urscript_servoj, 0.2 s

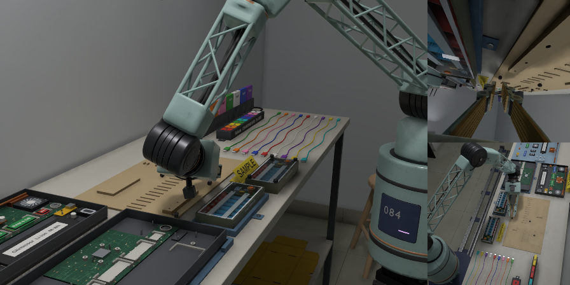R joints 5 54 92 -37 90 -22, 639 -256 870, -71 -55 -44, 61 -79 0, 19. Torso joints 15. Base. Camera 1403 696 1299, -61 -74 -28, -78 63 2
servoj([0.0833, 0.9500, 1.6027, -0.6478, 1.5749, -0.3841])
rq_move(228)
set_torso([0.015])
set_base([0.000, 0.000, 0.0000])

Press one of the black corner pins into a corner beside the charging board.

servoj([0.0830, 0.9520, 1.6017, -0.6482, 1.5765, -0.3831])
